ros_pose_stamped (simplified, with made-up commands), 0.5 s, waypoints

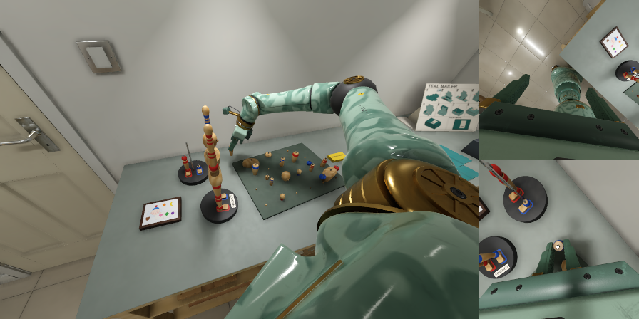R 553 -441 115, 34 23 -91, 56 -83 -1, 19. L 418 200 380, 0 0 -100, 0 -100 0, 110. Base. Head -46 42. Camera 135 -60 551, 52 -53 -67, -72 -70 0
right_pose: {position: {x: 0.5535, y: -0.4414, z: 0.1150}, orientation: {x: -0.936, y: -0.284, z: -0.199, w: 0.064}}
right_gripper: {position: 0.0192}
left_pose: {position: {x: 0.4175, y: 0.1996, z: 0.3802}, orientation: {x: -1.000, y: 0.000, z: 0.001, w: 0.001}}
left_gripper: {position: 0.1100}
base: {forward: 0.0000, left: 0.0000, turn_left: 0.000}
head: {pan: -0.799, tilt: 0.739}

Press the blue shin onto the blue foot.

right_pose: {position: {x: 0.6026, y: -0.3340, z: 0.1199}, orientation: {x: -0.906, y: -0.367, z: -0.192, w: 0.082}}
right_gripper: {position: 0.0000}
left_pose: {position: {x: 0.4175, y: 0.1996, z: 0.3804}, orientation: {x: -1.000, y: 0.000, z: 0.001, w: 0.001}}
